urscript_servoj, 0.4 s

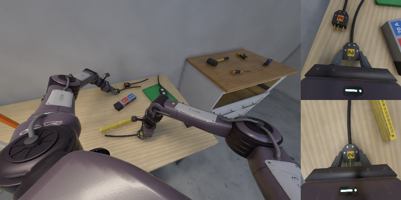R joints 79 -12 -100 74 -64 4 49, 337 218 837, -20 28 -94, 80 59 1, 49. L joints 76 62 -116 31 -29 54 -122, 551 635 837, 48 -31 -82, -54 -84 1, 50. Torso joints 721. Base. Head 29 47. Camera 126 44 1432, 60 33 -73, 49 -87 0
servoj([1.3747, -0.2095, -1.7510, 1.2913, -1.1115, 0.0760, 0.8562]) # right
rq_move(141) # right
servoj([1.3280, 1.0826, -2.0278, 0.5331, -0.5048, 0.9362, -2.1356]) # left
rq_move(140) # left
set_torso([0.721])
set_base([0.000, 0.000, 0.0000])
set_head([0.5080, 0.8158])

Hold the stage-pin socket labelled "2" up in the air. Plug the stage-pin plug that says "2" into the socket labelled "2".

servoj([1.3742, -0.2141, -1.7527, 1.2755, -1.1115, 0.0845, 0.8467]) # right
rq_move(164) # right
servoj([1.3364, 1.0939, -2.0274, 0.5533, -0.5125, 0.9261, -2.1409]) # left
rq_move(163) # left
set_head([0.5066, 0.8156])
